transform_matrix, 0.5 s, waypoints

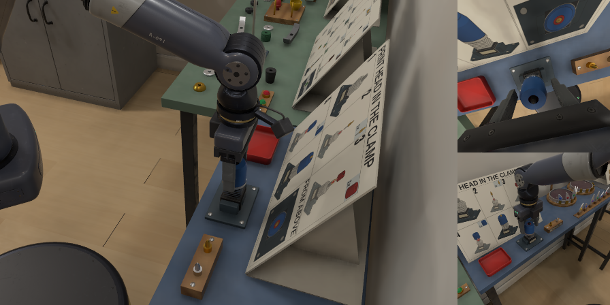R 503 -312 91, 0 -1 -100, -67 -74 0, 67. Camera 231 -827 638, 34 68 -65, 91 -42 3
matrix: 0.739 -0.674 0.002 0.503 -0.674 -0.739 -0.007 -0.312 0.006 0.004 -1.000 0.091; gripper: 0.067

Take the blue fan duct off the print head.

matrix: 0.745 -0.667 0.003 0.503 -0.667 -0.745 -0.008 -0.312 0.008 0.004 -1.000 0.091; gripper: 0.034
